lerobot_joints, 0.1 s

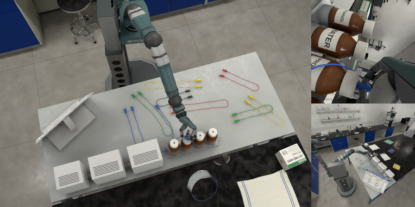R joints 71 64 67 -26 -66, 306 -794 168, -29 -85 -45, 91 -39 16, 1, tips 15 36 106, 19 57 108, 7 46 63. Torso joints 661. Base. Camera 134 -1345 1943, 1 41 -91, 100 -8 -3
{"j1.pos": 71.1, "j2.pos": 64.0, "j3.pos": 66.8, "j4.pos": -25.5, "j5.pos": -65.9, "grip.pos": 1, "thumb_x.pos": 14.5, "thumb_y.pos": 35.6, "thumb_z.pos": 105.6, "index_x.pos": 18.7, "index_y.pos": 57.0, "index_z.pos": 108.3, "middle_x.pos": 6.7, "middle_y.pos": 45.5, "middle_z.pos": 62.7, "t1.pos": 661.4, "forward.pos": 0.0, "left.pos": 0.0, "turn_left.pos": 0.0}

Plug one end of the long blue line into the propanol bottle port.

{"j1.pos": 71.2, "j2.pos": 64.6, "j3.pos": 66.8, "j4.pos": -25.8, "j5.pos": -66.2, "grip.pos": 0, "thumb_x.pos": 20.4, "thumb_y.pos": 56.0, "thumb_z.pos": 93.0, "index_x.pos": 22.8, "index_y.pos": 36.0, "index_z.pos": 93.6, "middle_x.pos": 6.7, "middle_y.pos": 45.5, "middle_z.pos": 61.9, "t1.pos": 660.9, "forward.pos": 0.0, "left.pos": 0.0, "turn_left.pos": 0.0}
